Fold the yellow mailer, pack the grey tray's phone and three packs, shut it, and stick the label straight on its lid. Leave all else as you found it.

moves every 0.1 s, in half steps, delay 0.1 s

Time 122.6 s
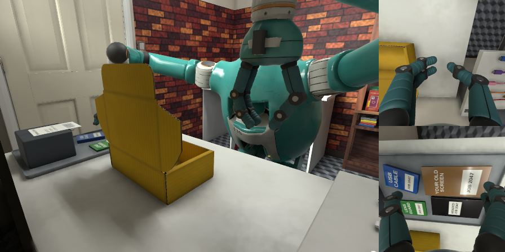C517 R439550438493599492565510575126t500414639i512584640m488584640e448498517 L533524336500600500571500430019t500519645i512482646m488482647e604489335

R534516515514504488500e498496494
Re500494498
R502500500
hold
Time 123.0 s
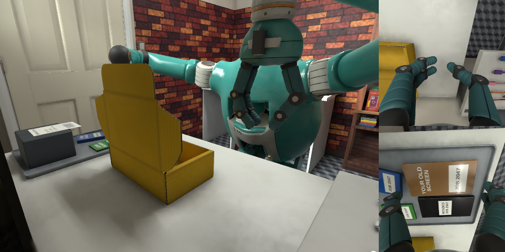C517 R445553441500600501568499573126t500414639i512584640m488584640e447498515 L533524336500600500571500430019t500519645i512482646m488482647e604489335

R500502500
R500512498
R498522498
R498526498
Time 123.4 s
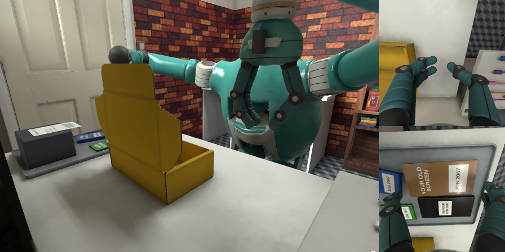C517 R445554441500600501568499573126t500414639i512584640m488584640e447499515 L533523336500600500571500430019t500519645i512482646m488482647e604489335

R498522500
R500514500
R500510500500500498500
R500506500
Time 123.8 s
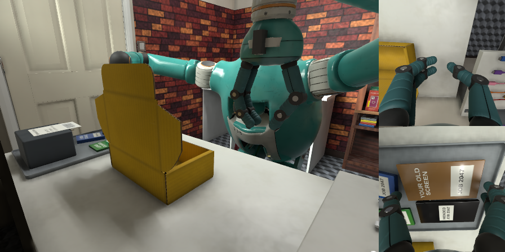C517 R445558441500600500568500573126t500413638i512584640m488584640e447500515 L533523336500600500571500430019t500519645i512482646m488482647e604489335

R500504500t500506504i500498502m500497502
Rt500513507i500490506m500489506
Rt500513507i500489506
Rt500506503i500499500m500501500
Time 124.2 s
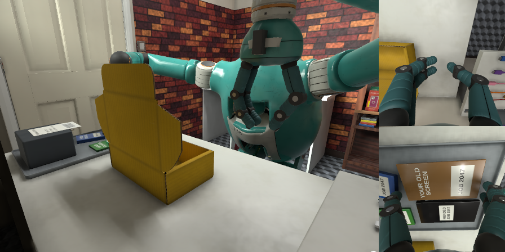C517 R445558440500600499568501573126t500414639i512582642m488581642e447500516 L533524336500600500571500430019t500519645i512482646m488482647e604489335

Rt500508504i500501499m500502499
Rt500512506i500497501m500498501
Rt500513506m500495502
Rt500514506i500495502m500494502
